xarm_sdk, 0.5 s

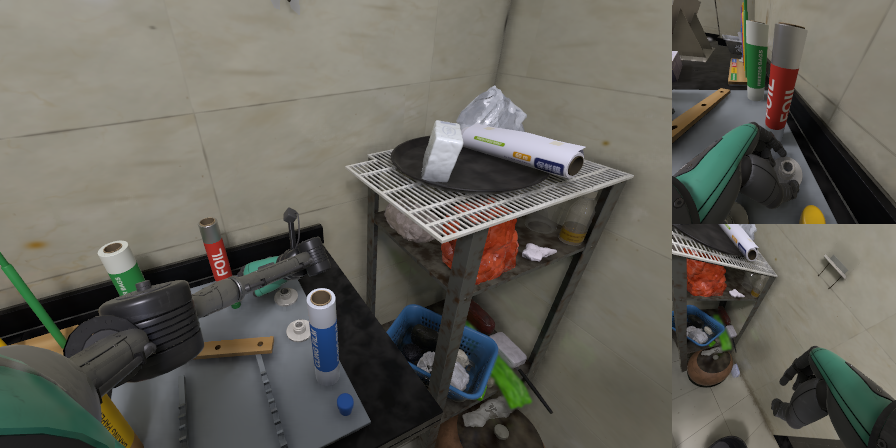R 394 -301 1131, 0 0 -100, 99 -14 0, 11, tips 14 28 124, 15 65 125, 7 44 74, -10 41 66, -22 39 60. L 561 534 826, 45 56 -70, 78 -62 0, 23, tips 15 -20 124, 15 -74 125, 6 -43 74, -10 -40 66, -21 -39 60. Base. Head 29 28. Camera 117 44 1361, 73 43 -54, 48 -88 -4
right.set_servo_cartesian([394.3, -300.7, 1131.2, 179.9, -0.1, 81.9])
right.set_gripper_position(100)
right.move_thumb(14.4, 28.1, 123.9)
right.move_index(15.0, 65.0, 125.2)
right.move_middle(6.6, 43.7, 73.7)
right.move_ring(-9.8, 40.6, 66.1)
right.move_little(-21.6, 38.7, 59.9)
left.set_servo_cartesian([561.0, 534.5, 825.9, -179.9, -45.8, 51.5])
left.set_gripper_position(206)
left.move_thumb(14.9, -20.3, 124.4)
left.move_index(14.7, -73.8, 125.1)
left.move_middle(6.4, -43.4, 74.0)
left.move_ring(-9.6, -39.9, 65.9)
left.move_little(-21.0, -38.9, 59.5)
base.move(0.0, 0.0, 0.0)
head.move(28.9, 28.3)

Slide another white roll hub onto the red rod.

right.set_servo_cartesian([394.6, -300.7, 1131.1, 179.9, -0.1, 81.9])
right.set_gripper_position(102)
right.move_thumb(13.8, 27.7, 123.9)
right.move_index(14.9, 64.9, 125.9)
right.move_middle(6.6, 44.1, 73.2)
right.move_ring(-9.9, 40.6, 65.4)
right.move_little(-21.4, 38.6, 59.9)
left.set_servo_cartesian([562.1, 535.0, 823.5, -179.9, -45.8, 51.5])
left.set_gripper_position(0)
left.move_thumb(14.9, -31.1, 124.4)
left.move_index(15.2, -62.4, 125.1)
left.move_middle(6.3, -43.5, 73.8)
left.move_ring(-9.6, -39.9, 66.1)
left.move_little(-21.0, -39.6, 58.7)
base.move(0.1, 0.0, 0.0)
